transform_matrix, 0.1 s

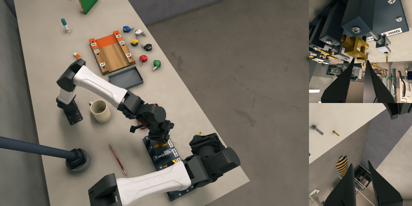R 445 -248 1015, 61 62 -50, -18 72 67, 30. L 366 -139 902, 39 -55 -74, 81 58 -1, 24. Camera 178 -439 1779, 24 47 -85, 85 -52 -4
right matrix: -0.774 -0.183 0.606 0.445 0.314 0.720 0.619 -0.248 -0.549 0.670 -0.500 1.015; gripper: 0.030
left matrix: -0.435 0.813 0.387 0.366 0.600 0.582 -0.549 -0.139 -0.672 -0.006 -0.740 0.902; gripper: 0.024

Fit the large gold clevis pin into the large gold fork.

left matrix: -0.434 0.813 0.388 0.360 0.598 0.582 -0.551 -0.129 -0.674 -0.006 -0.739 0.919; gripper: 0.045
